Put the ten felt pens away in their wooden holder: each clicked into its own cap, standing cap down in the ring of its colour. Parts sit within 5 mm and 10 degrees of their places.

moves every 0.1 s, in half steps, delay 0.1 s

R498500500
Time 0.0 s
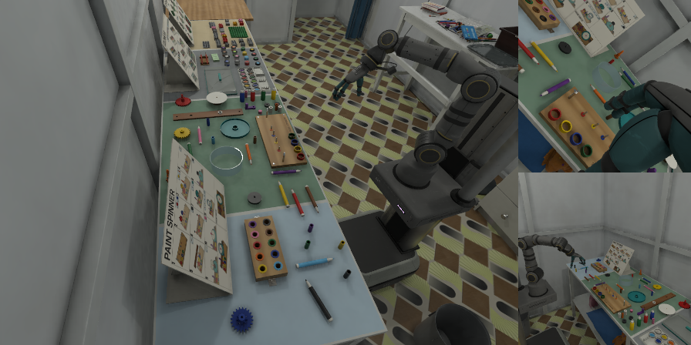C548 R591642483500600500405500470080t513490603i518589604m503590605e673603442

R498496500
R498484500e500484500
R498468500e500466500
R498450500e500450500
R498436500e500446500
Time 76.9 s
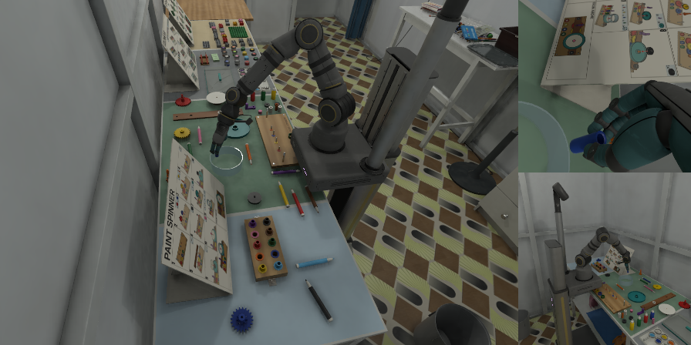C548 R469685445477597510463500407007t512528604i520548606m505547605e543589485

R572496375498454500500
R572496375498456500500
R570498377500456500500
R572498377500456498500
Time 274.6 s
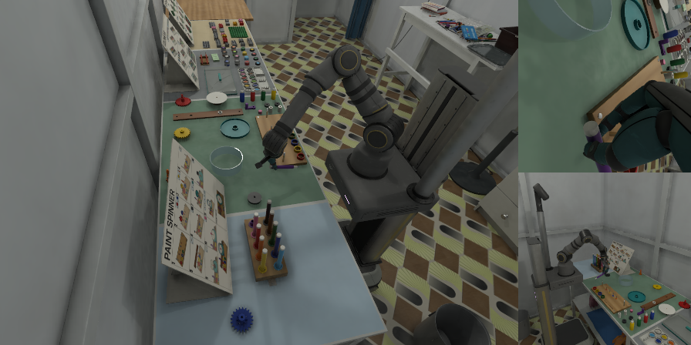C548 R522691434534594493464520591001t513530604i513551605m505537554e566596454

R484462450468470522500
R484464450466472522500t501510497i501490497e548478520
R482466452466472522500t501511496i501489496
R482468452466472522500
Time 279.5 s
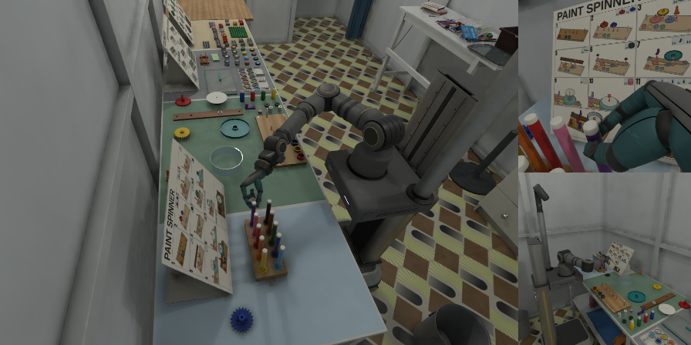C548 R503680381517553417402498478001t513530604i513551605m506538553e572645484

R500516500t501518493i503483494
R500516500t501521491i504480492
R500518500t500523490i504478490
R500516498t500525488i505475488
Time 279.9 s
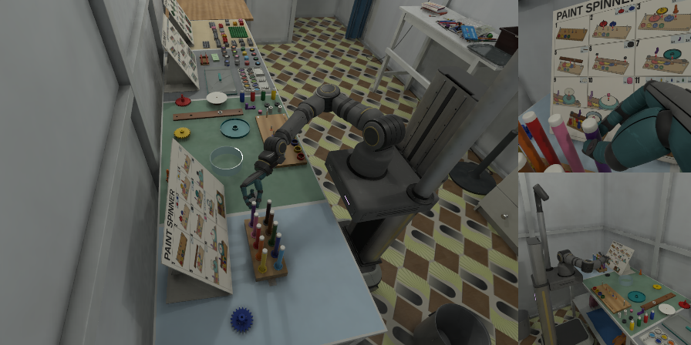C548 R503681381517553417402497478001t515531604i513551605m506538553e572646484

R500512498t501528486i506472486
R500504498t500528486
R500494498
R500484498
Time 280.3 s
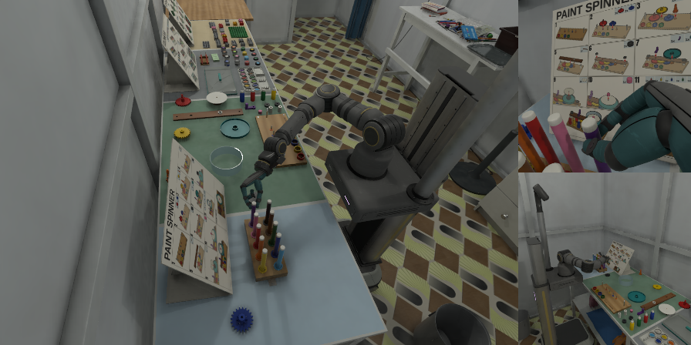C548 R503681381517553417402497478001t515531604i513550605m506538553e572646484

R500478498
hold
Rt501521491i504478490
R500496500t500514495i503485494m500501499
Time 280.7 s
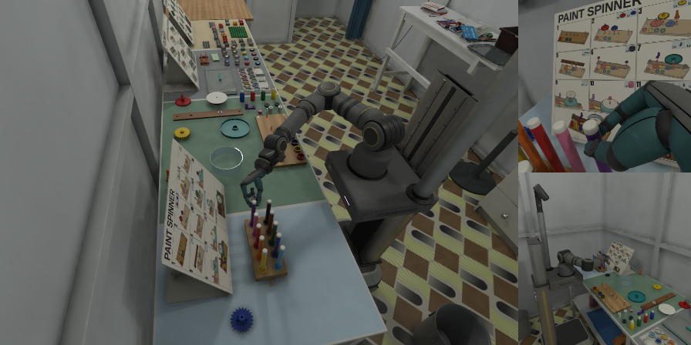C548 R503678381518553417402498478001t513531604i513550605m506538553e572643484

Rt499512495i502487495
hold
hold
R498508500
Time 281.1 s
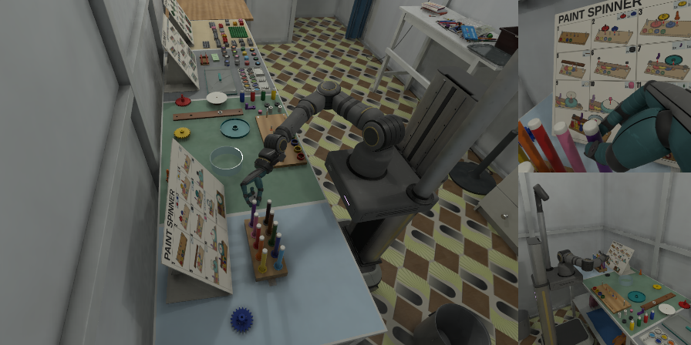C548 R503678380518553417402498478002t512530604i513551605m506538552e572643484

R498516500t501510497i502490497
R498516500t500503499i500497499
Rt500499500i500501500
Rt500499500i500501500
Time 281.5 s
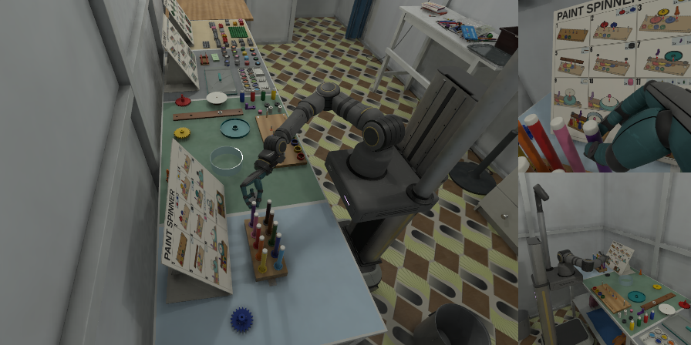C548 R503680380518553417402498478003t513530604i513552605m506539552e572644484

Rt500498500i500501500
Rt500498500i500502500
Rt500493500i500505500m500500502
Rt500492500i500506499m500499505
Ri500505500m500498507
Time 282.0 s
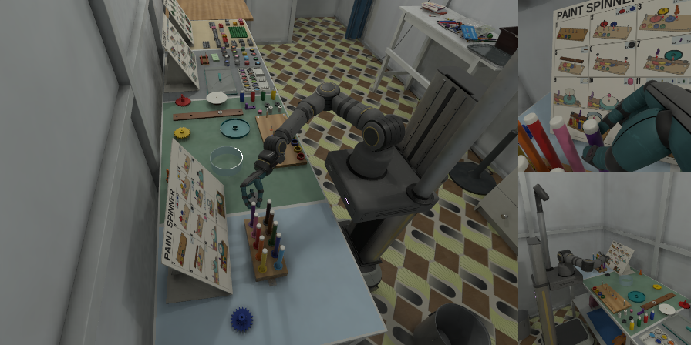C548 R503680381518553417402498478010t512525604i513556606m506538553e572644484

Rm500499506
Rm500500505
Rm500500503
hold
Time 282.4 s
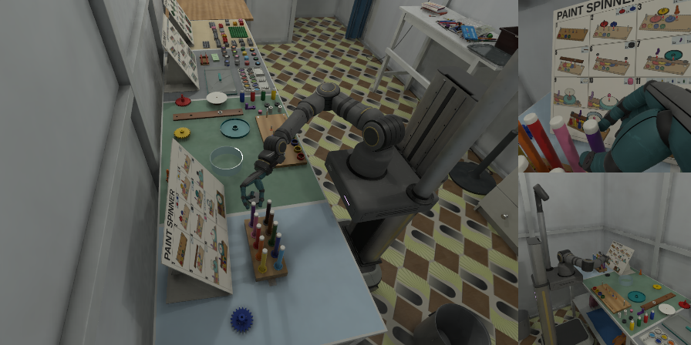C548 R503680381518553417402498478016t512520604i513560606m506537560e572644484

Rm500500501
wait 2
R500484502e502502500
R500466504
R504442514
R508426526
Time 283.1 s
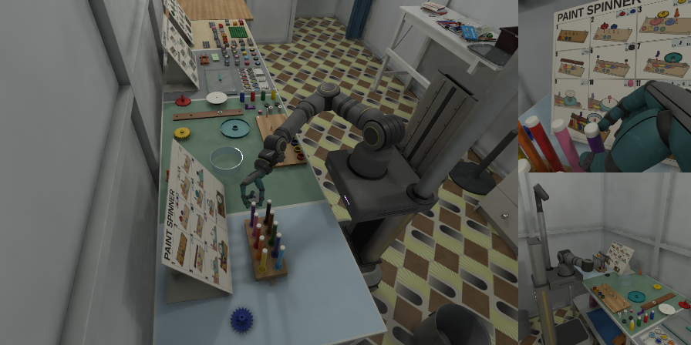C548 R503678381518553417402498478016t512520604i513560606m506537562e572644484

R518414550500500498500
R525410568e562500533
R527420576
R527438570
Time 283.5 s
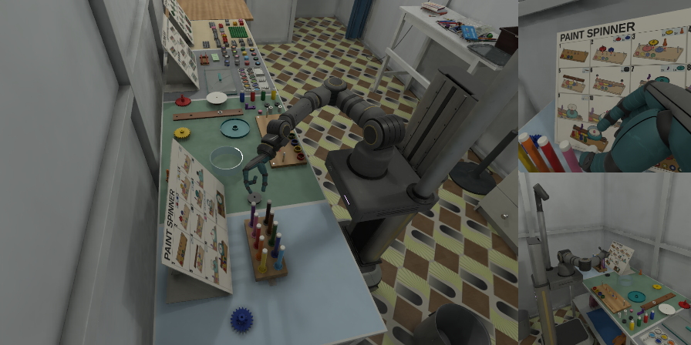C548 R505665387518553417402498478016t512520604i513560606m506537562e579641488

R521456556
R516470542
R508482526
hold
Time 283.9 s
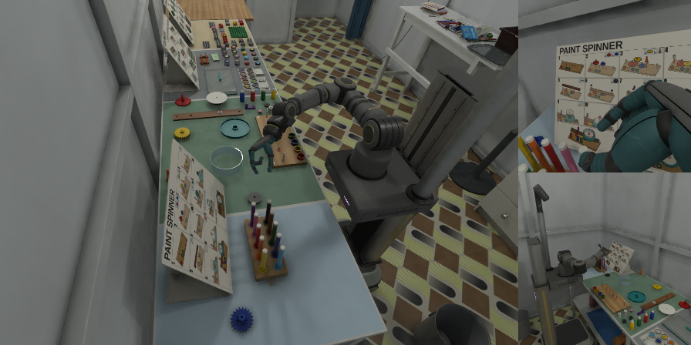C548 R509656398518553417402498478016t512520604i513560606m506537562e588643491

hold
hold
hold
hold
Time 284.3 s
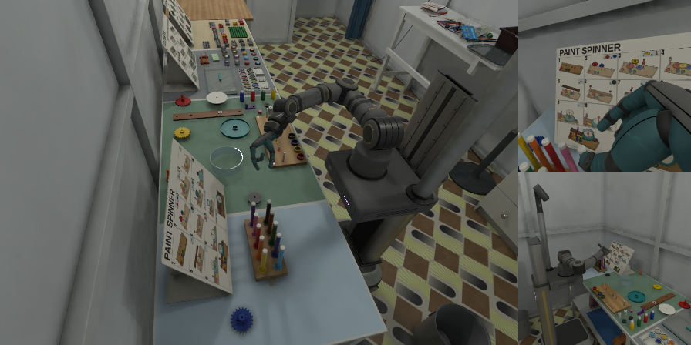C548 R510655399518553417402499478016t512520604i513560606m506537562e589643492

hold
hold
hold
hold
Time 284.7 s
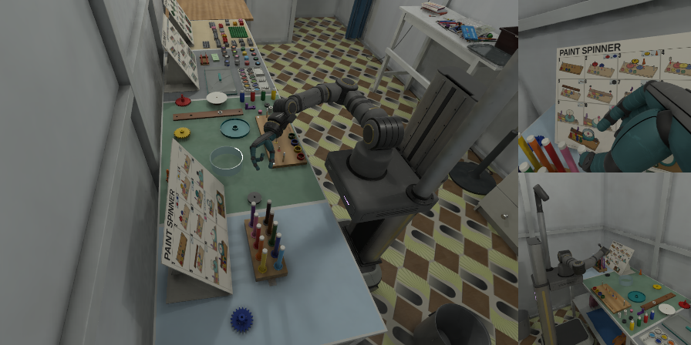C548 R510655399518553417402499478016t512520604i513560606m506537562e589643492

hold
hold
hold
hold
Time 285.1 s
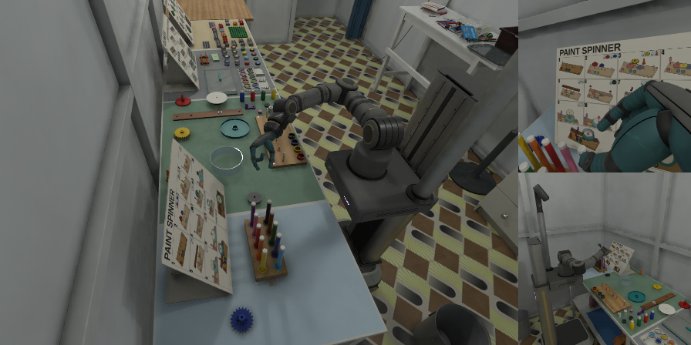C548 R510655399518553417402499478016t512520604i513560606m506537562e589643492

done
